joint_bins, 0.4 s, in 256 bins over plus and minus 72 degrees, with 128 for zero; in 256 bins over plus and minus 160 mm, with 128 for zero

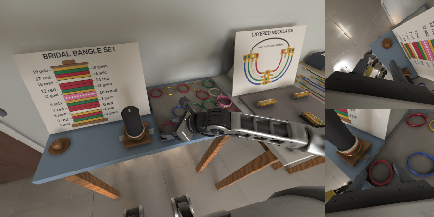R joints 30 56 -61 128 -143 47 21, 387 -97 22, 47 53 -70, 75 -66 0, 76. L joints 127 78 -111 115 -77 100 -98, 357 354 227, 0 0 -100, 70 -71 0, 60. Torso joints 380. Base. Head -11 48. Camera 117 -16 451, 65 -13 -75, -20 -98 0

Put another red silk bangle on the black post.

128 128 128 128 128 128 128 144 128 128 128 128 128 128 128 139 128 128 128 128 128 128
